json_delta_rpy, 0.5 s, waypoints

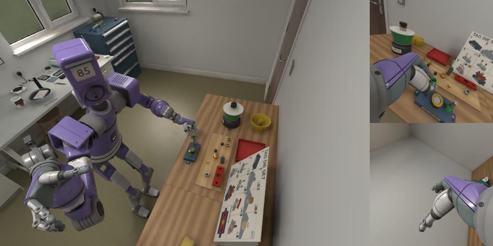R 410 -428 628, 97 20 16, 19 -98 8, 96, tips 15 -12 123, 21 106 124, 4 106 125, -13 107 122. L 466 205 111, 52 -58 -63, -75 -67 0, 7, tips 15 -31 124, 15 -61 126, 6 -44 65, -10 -42 58. Base. Camera 728 -493 1009, -28 63 -72, 94 34 -7

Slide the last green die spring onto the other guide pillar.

{"right": {"position": {"x": -0.1, "y": -0.7, "z": 0.4}, "rotation": {"roll": 0.1, "pitch": 0.1, "yaw": 0.0}}, "left": {"position": {"x": 0.1, "y": 0.1, "z": -10.9}, "rotation": {"roll": 0.4, "pitch": 0.0, "yaw": 0.7}, "grip": 0.00, "thumb": {"thumb_x": 0.9, "thumb_y": -7.8, "thumb_z": -2.2}, "index": {"index_x": 1.0, "index_y": 7.1, "index_z": -2.3}, "middle": {"middle_x": -0.1, "middle_y": 0.0, "middle_z": -0.2}, "ring": {"ring_x": 0.0, "ring_y": 0.8, "ring_z": 0.6}}, "base": {"forward": 0.0, "left": 0.2, "turn_left": 0.0}}
